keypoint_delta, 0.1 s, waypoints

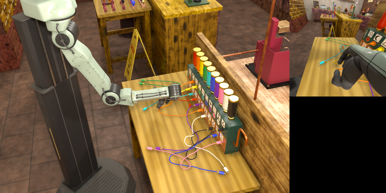R 11 1216 1495, -44 89 9, 26 3 96, 13, tips 22 34 129, 23 79 131, 8 52 89, -14 48 80. Base. Camera 1331, -4 61 79, 100 6 0

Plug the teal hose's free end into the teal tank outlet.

R478512536506500479490500472t500500500m500501500r500500499 B500500501
